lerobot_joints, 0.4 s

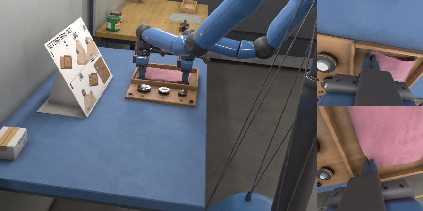R joints -35 21 76 -5 -97 -7, 491 43 31, 6 -7 -100, 65 -76 9, 4. L joints -2 33 56 4 -86 43, 640 178 32, 6 -7 -100, 65 -76 9, 6. Torso joints 732. Base. Camera -608 1342 722, 62 -65 -44, -69 -72 8
{"right_j1.pos": -34.5, "right_j2.pos": 20.8, "right_j3.pos": 76.3, "right_j4.pos": -5.3, "right_j5.pos": -96.6, "right_j6.pos": -6.5, "right_grip.pos": 4, "left_j1.pos": -2.3, "left_j2.pos": 33.4, "left_j3.pos": 56.2, "left_j4.pos": 3.9, "left_j5.pos": -85.8, "left_j6.pos": 42.6, "left_grip.pos": 7, "t1.pos": 731.9, "forward.pos": 0.0, "left.pos": 0.0, "turn_left.pos": 0.0}

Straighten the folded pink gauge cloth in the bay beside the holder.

{"right_j1.pos": -34.5, "right_j2.pos": 20.8, "right_j3.pos": 77.1, "right_j4.pos": -5.5, "right_j5.pos": -97.2, "right_j6.pos": -6.7, "right_grip.pos": 1, "left_j1.pos": -2.4, "left_j2.pos": 33.9, "left_j3.pos": 55.6, "left_j4.pos": 3.9, "left_j5.pos": -86.1, "left_j6.pos": 42.7, "left_grip.pos": 4, "t1.pos": 731.8, "forward.pos": 0.0, "left.pos": 0.0, "turn_left.pos": 0.0}
